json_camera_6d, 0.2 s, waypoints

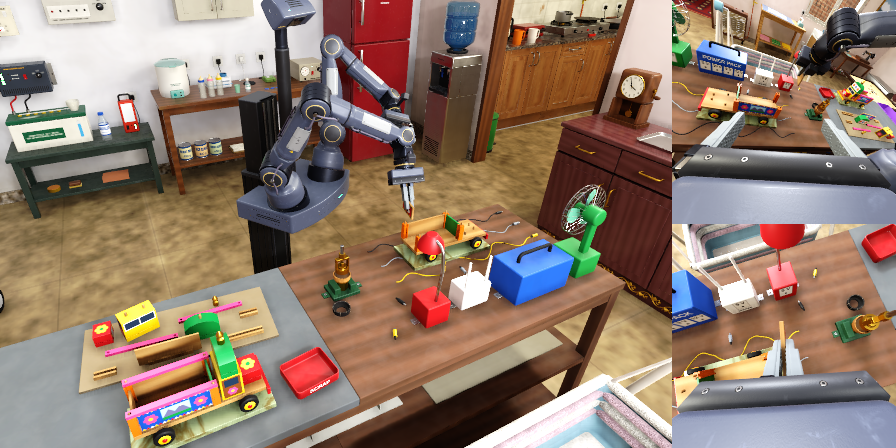R 241 -61 1472, 11 99 2, -97 12 -19, 5. L 249 -338 1740, 11 82 -56, -92 -13 -37, 110. Base. Camera 995, 0 -85 -53
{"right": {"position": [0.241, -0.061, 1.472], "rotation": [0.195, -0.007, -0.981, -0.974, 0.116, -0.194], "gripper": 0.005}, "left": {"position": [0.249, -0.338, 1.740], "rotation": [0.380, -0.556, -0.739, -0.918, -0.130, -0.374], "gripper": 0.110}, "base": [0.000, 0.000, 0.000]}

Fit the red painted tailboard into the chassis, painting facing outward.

{"right": {"position": [0.265, -0.044, 1.517], "rotation": [0.288, -0.023, -0.957, -0.941, 0.176, -0.288], "gripper": 0.000}, "left": {"position": [0.249, -0.338, 1.740], "rotation": [0.380, -0.556, -0.739, -0.918, -0.130, -0.374], "gripper": 0.110}, "base": [0.000, 0.000, 0.000]}
